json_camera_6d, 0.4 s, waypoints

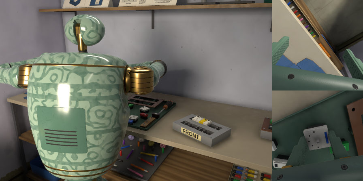R -100 73 1514, 2 95 31, 65 -25 72, 43. L -502 26 1448, 2 95 31, -98 8 -18, 110. Base. Camera 595, -2 -95 -31
{"right": {"position": [-0.100, 0.073, 1.514], "rotation": [-0.761, -0.188, 0.620, 0.648, -0.252, 0.719], "gripper": 0.043}, "left": {"position": [-0.502, 0.026, 1.448], "rotation": [0.198, 0.298, -0.934, -0.980, 0.079, -0.183], "gripper": 0.110}, "base": [0.000, 0.000, 0.000]}

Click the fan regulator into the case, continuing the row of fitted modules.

{"right": {"position": [-0.075, 0.033, 1.486], "rotation": [-0.648, -0.227, 0.727, 0.761, -0.220, 0.610], "gripper": 0.034}, "left": {"position": [-0.502, 0.026, 1.448], "rotation": [0.198, 0.298, -0.934, -0.980, 0.079, -0.183], "gripper": 0.110}, "base": [0.000, 0.000, 0.000]}
